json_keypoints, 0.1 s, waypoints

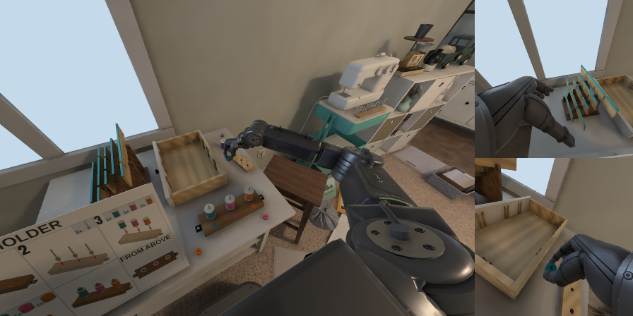R 577 -208 114, -3 32 -95, 99 11 1, 7, tips 13 25 104, 13 52 105, 6 38 53, -8 35 47, -18 35 43. L 490 343 371, 15 -48 -87, -96 -29 0, 81, tips 13 10 103, 18 -89 104, 3 -90 105, -11 -90 102, -24 -88 86. Base. Head -26 46. Camera 125 -35 603, 63 -31 -72, -44 -90 0
{"right": {"points": [580.7, -246.3, 227.6, 563.7, -209.9, 113.7, 590.9, -206.8, 113.9], "thumb": [13.0, 24.8, 104.4], "index": [13.4, 52.0, 105.0], "middle": [5.7, 37.5, 53.0], "ring": [-8.1, 35.0, 47.5], "little": [-18.3, 34.7, 43.0]}, "left": {"points": [472.0, 400.7, 474.8, 441.5, 328.4, 371.0, 537.6, 358.0, 370.9], "thumb": [12.6, 10.3, 103.3], "index": [17.7, -89.0, 104.3], "middle": [3.3, -89.5, 105.2], "ring": [-10.5, -90.1, 102.1], "little": [-23.6, -87.9, 85.7]}, "base": [0.0, 0.0, 0.000], "head": [-0.453, 0.798]}

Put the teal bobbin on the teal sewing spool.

{"right": {"points": [495.9, -184.7, 260.2, 476.1, -149.7, 146.7, 495.4, -144.6, 146.7], "thumb": [13.6, 36.2, 100.9], "index": [14.7, 40.8, 101.8], "middle": [5.6, 37.0, 53.6], "ring": [-8.2, 34.6, 47.8], "little": [-17.9, 34.1, 43.5]}, "left": {"points": [472.6, 400.2, 475.1, 441.8, 328.3, 371.1, 538.0, 357.6, 371.0], "index": [17.8, -89.0, 104.3], "middle": [3.3, -89.5, 105.3]}, "base": [-0.1, -0.4, 0.000], "head": [-0.456, 0.797]}
